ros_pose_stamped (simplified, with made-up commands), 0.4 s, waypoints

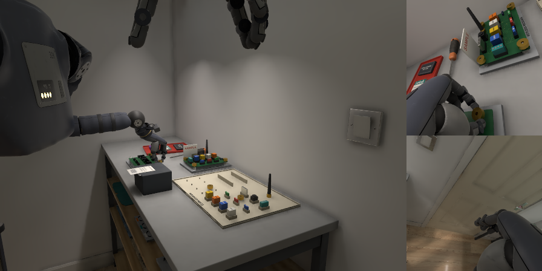R 400 -270 453, 0 0 -100, 100 0 0, 96, tips 15 -12 123, 21 106 124, 4 106 125, -13 107 122, -28 104 102. L 269 614 43, -1 0 -100, -67 -74 1, 7, tips 16 -32 124, 16 -63 126, 7 -45 64, -10 -43 56, -22 -42 51. Base. Camera 389 -574 414, 6 97 -21, 100 -6 0
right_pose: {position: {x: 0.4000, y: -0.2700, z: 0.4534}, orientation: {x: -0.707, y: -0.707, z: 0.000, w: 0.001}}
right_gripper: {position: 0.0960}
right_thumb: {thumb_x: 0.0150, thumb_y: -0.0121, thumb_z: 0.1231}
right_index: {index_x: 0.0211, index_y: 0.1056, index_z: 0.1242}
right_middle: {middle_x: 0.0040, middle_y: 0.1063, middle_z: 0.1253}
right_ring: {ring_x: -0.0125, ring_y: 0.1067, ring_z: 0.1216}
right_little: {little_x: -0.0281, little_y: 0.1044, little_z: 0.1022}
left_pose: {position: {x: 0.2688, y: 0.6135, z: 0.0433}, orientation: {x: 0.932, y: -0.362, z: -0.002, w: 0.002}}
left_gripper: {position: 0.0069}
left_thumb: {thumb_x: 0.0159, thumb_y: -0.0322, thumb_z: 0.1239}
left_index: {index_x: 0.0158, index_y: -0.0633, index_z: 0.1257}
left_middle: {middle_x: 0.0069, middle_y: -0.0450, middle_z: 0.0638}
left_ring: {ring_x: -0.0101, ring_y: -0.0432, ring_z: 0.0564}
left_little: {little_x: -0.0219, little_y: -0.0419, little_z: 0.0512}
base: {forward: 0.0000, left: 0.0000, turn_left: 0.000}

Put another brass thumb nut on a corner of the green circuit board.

right_pose: {position: {x: 0.3998, y: -0.2698, z: 0.4536}, orientation: {x: -0.707, y: -0.707, z: 0.000, w: 0.000}}
left_pose: {position: {x: 0.2690, y: 0.6133, z: 0.0431}, orientation: {x: 0.753, y: -0.658, z: 0.000, w: 0.000}}
left_gripper: {position: 0.0000}
left_thumb: {thumb_x: 0.0159, thumb_y: -0.0415, thumb_z: 0.1215}
left_index: {index_x: 0.0177, index_y: -0.0484, index_z: 0.1212}
left_middle: {middle_x: 0.0069, middle_y: -0.0452, middle_z: 0.0635}
left_ring: {ring_x: -0.0106, ring_y: -0.0429, ring_z: 0.0569}
left_little: {little_x: -0.0216, little_y: -0.0420, little_z: 0.0510}
base: {forward: 0.0000, left: 0.0001, turn_left: -0.001}
